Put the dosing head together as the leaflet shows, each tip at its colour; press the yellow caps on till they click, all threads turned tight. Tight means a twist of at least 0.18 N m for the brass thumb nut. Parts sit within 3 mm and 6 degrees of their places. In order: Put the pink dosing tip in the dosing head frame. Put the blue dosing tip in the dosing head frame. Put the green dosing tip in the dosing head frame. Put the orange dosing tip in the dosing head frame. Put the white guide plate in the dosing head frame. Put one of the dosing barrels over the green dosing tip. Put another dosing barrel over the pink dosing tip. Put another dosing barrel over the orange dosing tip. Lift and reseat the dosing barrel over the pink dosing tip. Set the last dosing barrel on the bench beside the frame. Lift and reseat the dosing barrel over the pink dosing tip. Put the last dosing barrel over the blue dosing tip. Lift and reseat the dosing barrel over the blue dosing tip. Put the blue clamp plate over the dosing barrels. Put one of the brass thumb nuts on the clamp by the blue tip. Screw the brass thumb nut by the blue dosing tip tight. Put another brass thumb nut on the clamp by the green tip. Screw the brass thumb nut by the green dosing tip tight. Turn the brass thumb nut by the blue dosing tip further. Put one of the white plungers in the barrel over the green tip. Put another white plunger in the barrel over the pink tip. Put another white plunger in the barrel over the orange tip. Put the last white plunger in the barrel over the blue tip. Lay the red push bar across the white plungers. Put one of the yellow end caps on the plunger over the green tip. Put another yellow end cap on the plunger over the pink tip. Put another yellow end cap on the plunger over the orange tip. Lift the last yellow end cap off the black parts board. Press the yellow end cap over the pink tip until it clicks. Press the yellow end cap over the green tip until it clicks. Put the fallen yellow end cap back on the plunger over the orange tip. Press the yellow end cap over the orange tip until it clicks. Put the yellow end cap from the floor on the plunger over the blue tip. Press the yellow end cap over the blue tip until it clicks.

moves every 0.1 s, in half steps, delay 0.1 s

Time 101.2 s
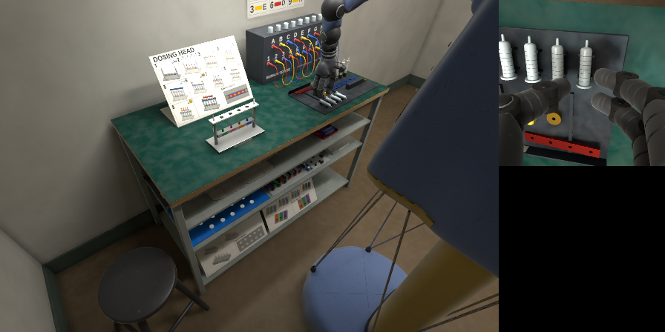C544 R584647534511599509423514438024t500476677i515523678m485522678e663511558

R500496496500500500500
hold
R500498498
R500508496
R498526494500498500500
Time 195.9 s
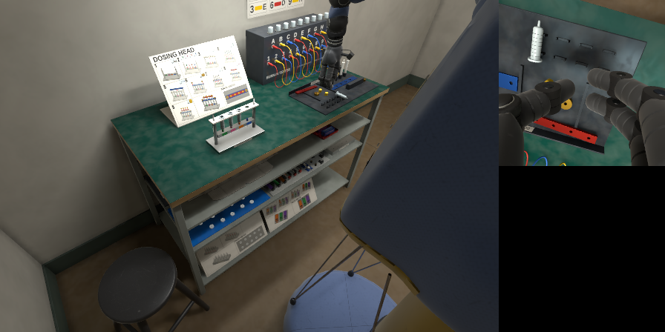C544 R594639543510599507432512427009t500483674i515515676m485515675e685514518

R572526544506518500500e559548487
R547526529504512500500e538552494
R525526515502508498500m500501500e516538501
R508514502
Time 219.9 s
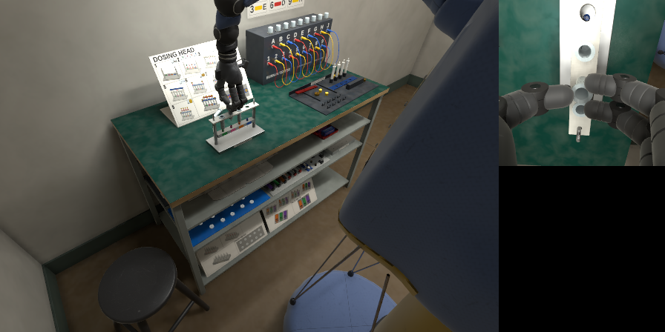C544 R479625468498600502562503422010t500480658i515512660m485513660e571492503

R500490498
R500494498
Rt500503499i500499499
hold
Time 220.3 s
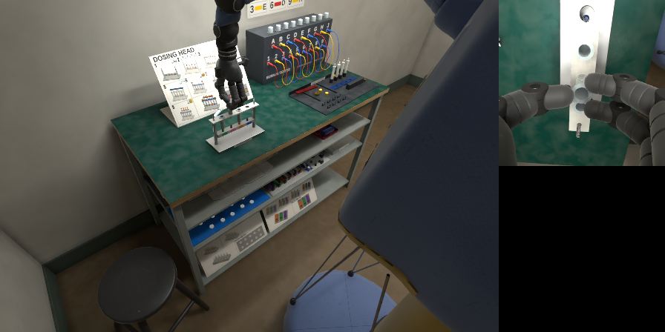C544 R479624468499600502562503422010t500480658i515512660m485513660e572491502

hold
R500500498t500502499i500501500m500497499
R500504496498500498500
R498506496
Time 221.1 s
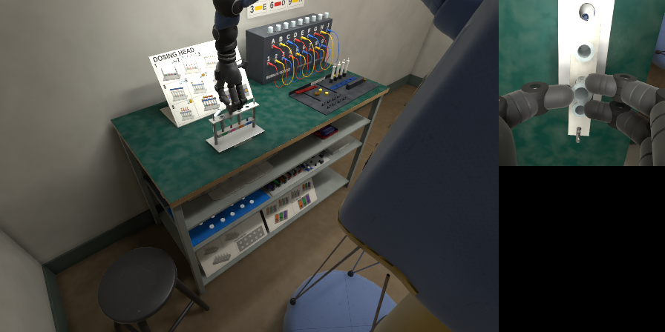C544 R478627468500600501562501421010t500480659i515512660m485513660e571493503

R500508496
R500508498i500501500
R500508498t500503499i500499500m500496498
R500508496t500502499i500501500m500497498
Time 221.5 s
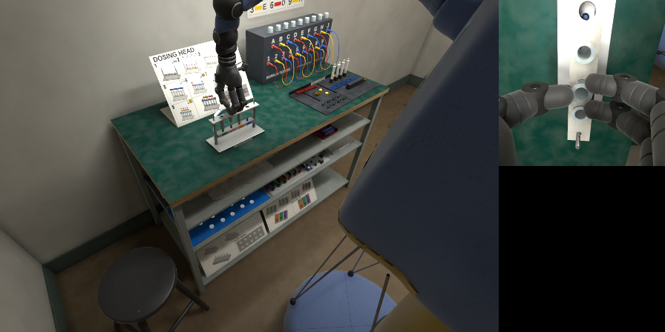C544 R478630468500600501562501421010t500480659i515512660m485513660e570495503

R500506496
R500504496i500499499m500497499
R500504498
Ri500499500
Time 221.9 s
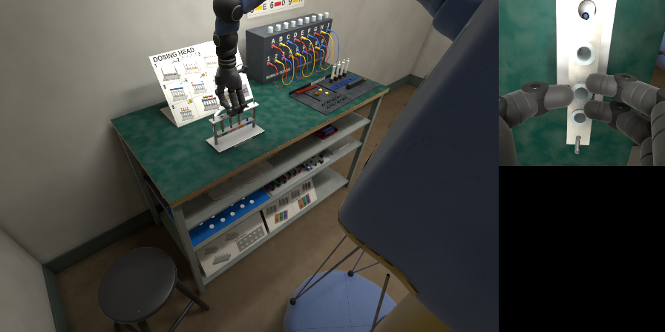C544 R478631468500600501562501421010t500480659i515512660m485513660e569496504

R500502498e496500498
R500502496t500503499m500496498
R500502496t500502499m500497498
R500502498i500501500
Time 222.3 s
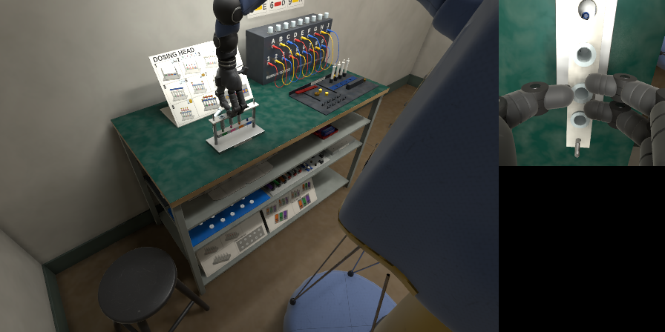C544 R478632467500600501562501422010t500480659i515512660m485513660e569496503

R500502498
Ri500499499m500497499
R500500496
Ri500499500
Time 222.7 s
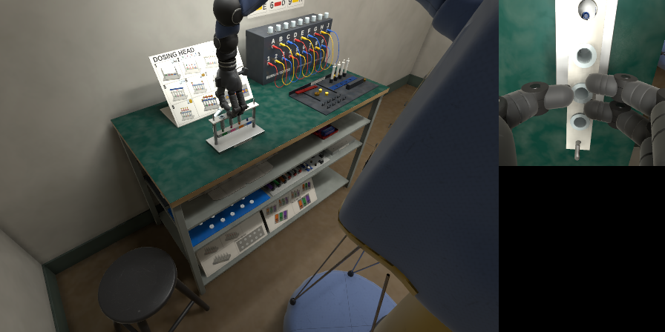C544 R478633468500600501562501421010t500480659i515513660m485513660e569496503

hold
Rt500503499m500496498
Rt500502499m500497499
R500496498t500501500m500499500
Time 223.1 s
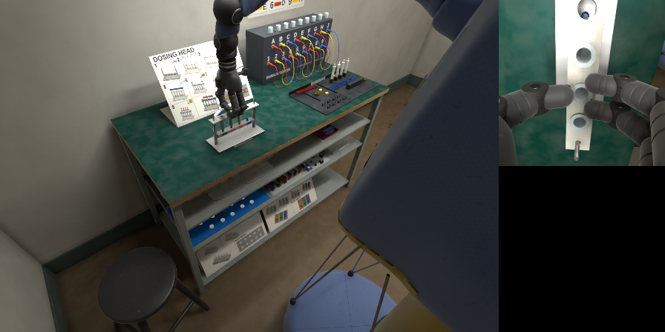C544 R479633467500600501562501421010t500480659i515512660m485513660e569496503

Rt500499500i500502500m500501500
Rt500497500i500503500m500503500
Rt500495500i500505500m500504500
Rt500493500i500509500m500509500
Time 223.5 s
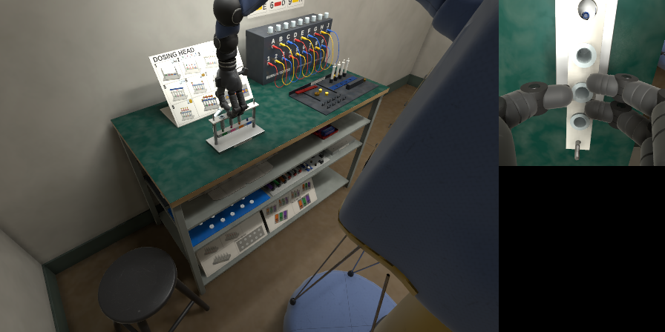C544 R479633468499600501562501421015t500478659i515515660m485516660e569496503

Rt500495500i500510500m500509500
Rt500498500i500507500
hold
Rt500501500
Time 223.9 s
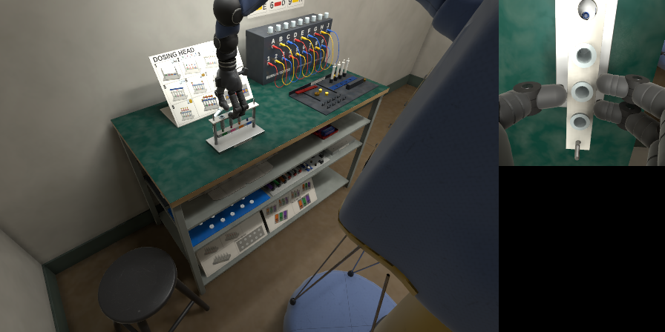C544 R479633468500600501562501421028t500473659i515524660m485524660e569496503

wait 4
R500496496
R500494496
R500490498
R500484498
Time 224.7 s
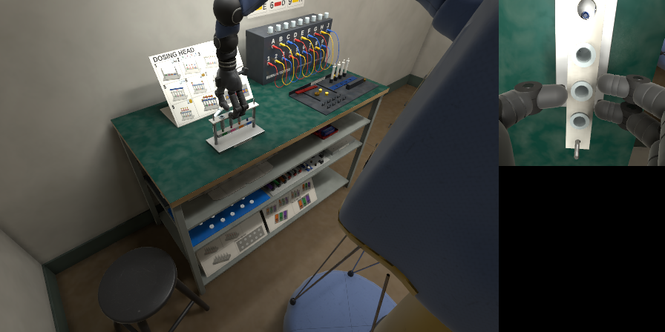C544 R479632467500600501562501421028t500474659i515524660m485524660e569496503

R500474498
R500460498
R500458496
R500474496
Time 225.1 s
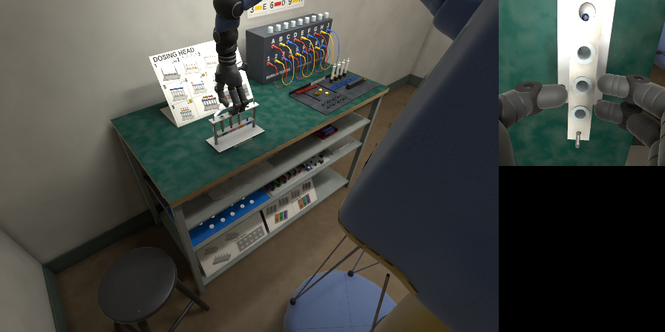C544 R479626468499600501562502422028t500474659i515524660m485524660e571492503

hold
hold
R498498498
hold
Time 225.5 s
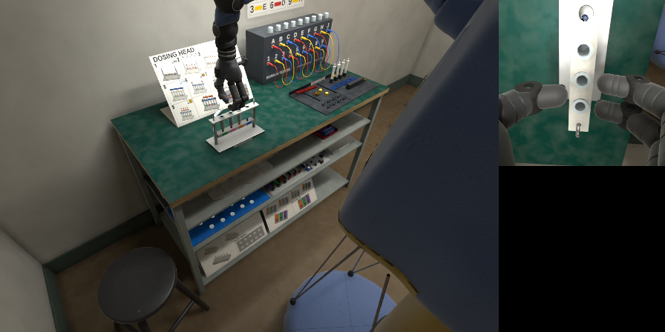C544 R479624468499600501562501421028t500474659i515524660m485524660e571491502

hold
Rt500495505i500506505m500505505
Rt500479516i500523516m500523516
Rt500457520i500547519m500547519
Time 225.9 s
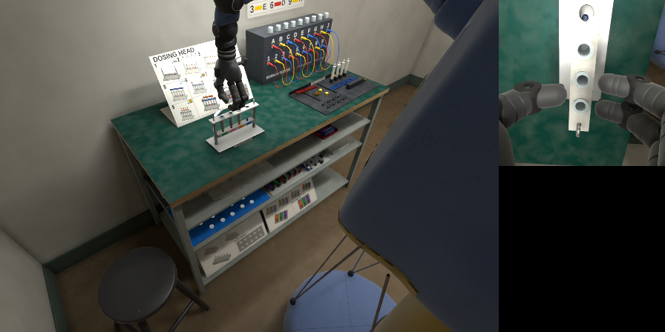C544 R478624467499600501562501421042t500467665i515532667m485531667e571491502

Rt500446513i500551513m500552513
Ri500542502m500542502
Rt500475496i500524497m500523497
Rt500489497
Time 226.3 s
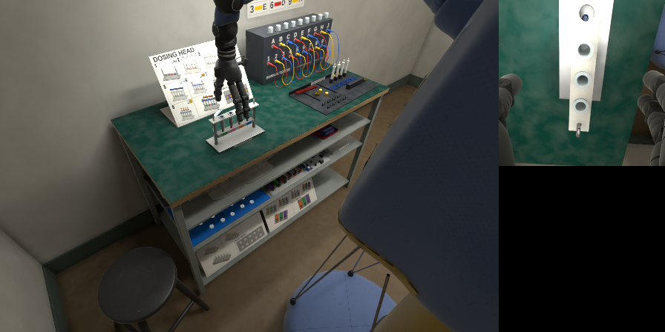C544 R478624468500600501562501421150t500414678i515587679m485587679e571491502

Ri500504499m500504499
hold
R500492500500502500500t500510500i500493500m500493500
R498478506500508500500t500513500i500488500m500488500
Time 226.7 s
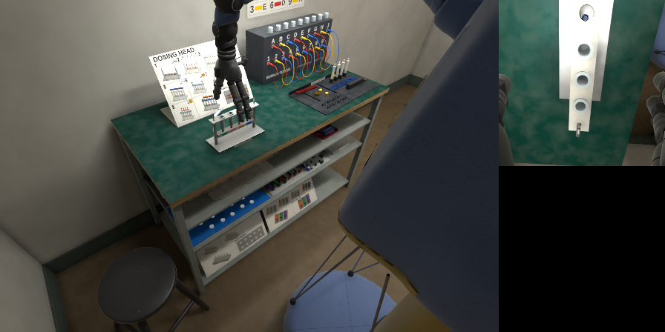C544 R478624468500600501561501421152t500410677i515589678m485589678e572491502

R491470520498516502500t500511500i500488500m500489500
R484482543496524502500t500508500i500489500m500489500e513506511
R477496559496530502500t500507500i500489500m500489500
R475508559496532500500t500506500i500489500m500489500
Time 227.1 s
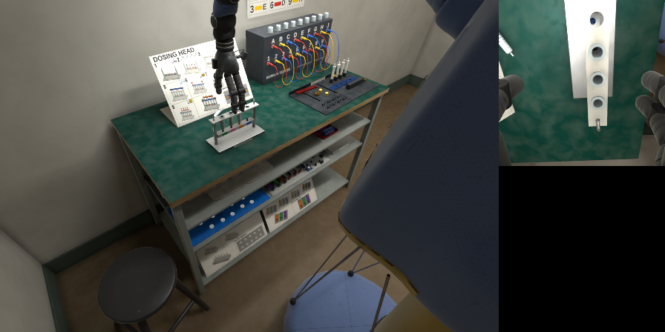C544 R475620477498600499547500412126t500424677i515573678m485573678e574492504

R477516553496534500500t500506500i500489500m500489500
R481520549496534502500t500506500i500489500m500489500
R484520545498534502500t500507500i500489500m500489500
R484520543498534502500t500508500i500489500m500489500
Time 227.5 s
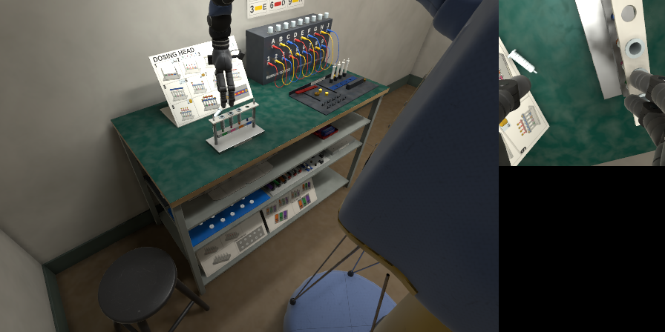C544 R470625489498600495522496403105t500432677i515560678m485559678e574500508

R482520543496532500500t500508500i500488500m500489500
R482524543494534500500t500509500i500488500m500488500
R482526543496534500500t500509500i500488500m500488500e493538510
R484528543496534500500t500509500i500488500m500488500e492538508
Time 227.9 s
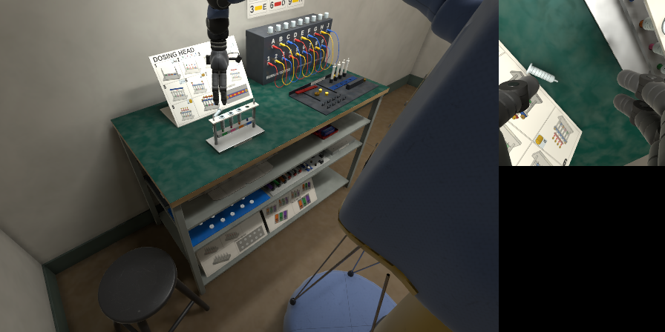C544 R467631499497600492496492400081t500442677i515546678m485546678e574508510

R482526543496534500500t500509500i500488500m500488500e490544507
R482532545496534500500t500510500i500488500m500488500e488548507
R481536547496532500500t500511500i500494500m500494500e486548505
R481544547496532500500t500512500i500496500m500495500e480556503
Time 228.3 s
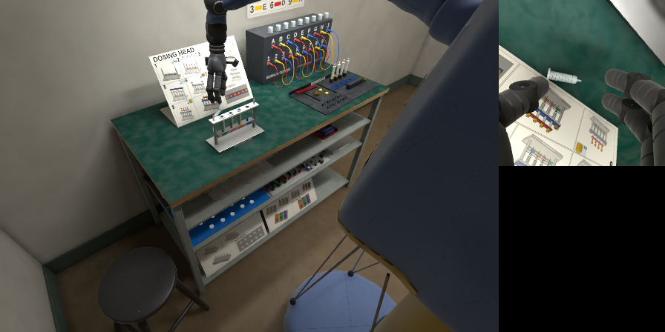C544 R462638510495599489471488405056t500454677i515532678m485533678e571517512

R484544539496528500500t500513500i500498500e480554501
R489540523498518500500t500503499i500496499m500496499
R496528508500508500500t500514496i500487497m500488497
R500510500t500504499i500498500m500498500
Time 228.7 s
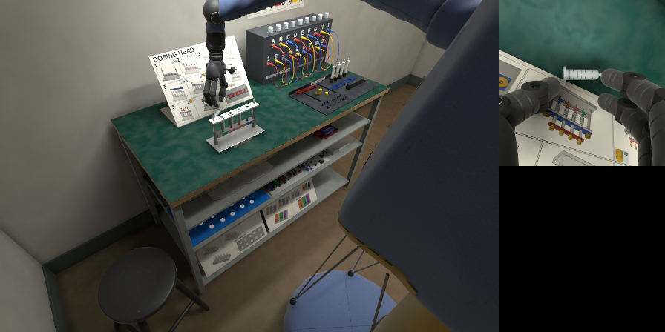C544 R460648516494599486457485411040t500465676i515527677m485528677e569525512

Rt500513497i500494498m500493498
Rt500498501i500507501m500506501
hold
R500506500t500494502
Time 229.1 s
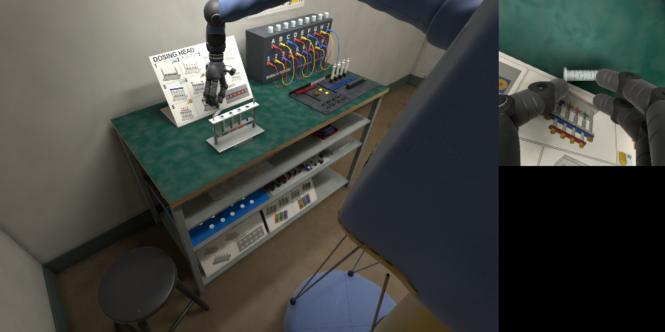C544 R460648516494599487457486411034t500471675i515528677m485527677e569525512

R500522504498502502500
R502532506
R502532504
R500524500
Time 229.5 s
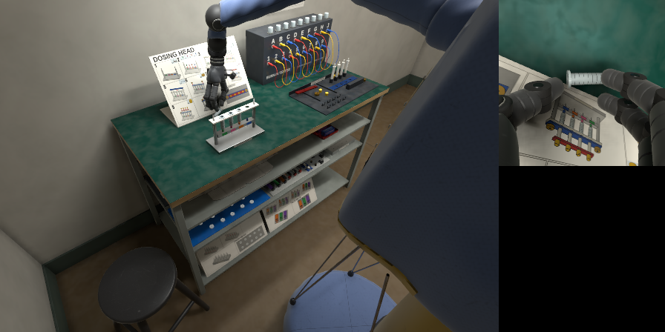C544 R460654518493599486456484411040t500468676i515530678m485530678e569530513

R500518496
R498510496
R498504494
R496500492
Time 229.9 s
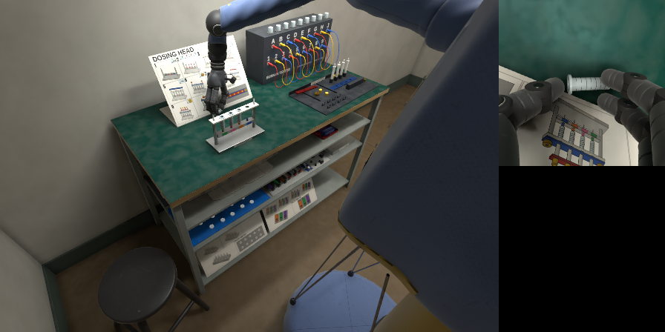C544 R460657517493599486456484411039t500468676i515530678m485530678e568532513

R495498490
R495496486
R495496484
R493498482
